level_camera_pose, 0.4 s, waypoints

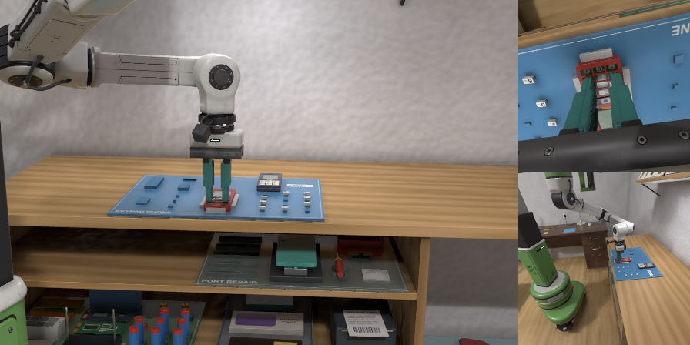R -75 333 1210, 0 100 0, -100 0 7, 20. Base. Camera 366, 0 23 97, 100 -1 0
R481583552500600500400500507020 B500500500

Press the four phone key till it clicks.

hold
